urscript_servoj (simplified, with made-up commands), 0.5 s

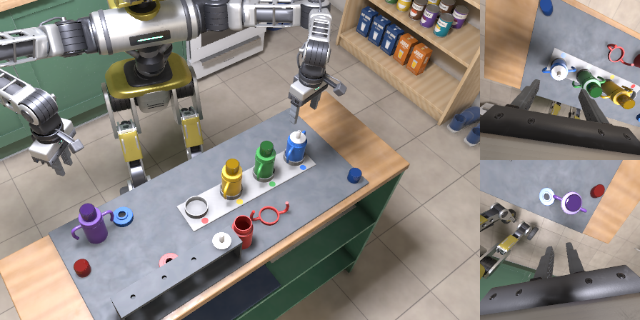R joints 129 57 -119 101 -69 91 -14, 430 -300 233, 0 0 -100, 79 -61 0, 25. L joints 105 66 -88 96 -82 105 56, 432 359 230, 0 0 -100, 41 -91 0, 76. Torso joints 391. Base. Camera 1234 -152 1185, -57 23 -79, 33 94 4
right: servoj([2.2521, 1.0018, -2.0760, 1.7542, -1.2122, 1.5953, -0.2521])
right: rq_move(198)
left: servoj([1.8279, 1.1499, -1.5301, 1.6740, -1.4314, 1.8325, 0.9724])
left: rq_move(78)
set_torso([0.391])
set_base([0.000, 0.000, 0.0000])

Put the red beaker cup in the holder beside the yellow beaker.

left: servoj([1.7109, 0.8907, -1.5042, 1.5017, -1.4604, 1.6404, 0.6094])
set_base([0.000, 0.000, -0.0001])
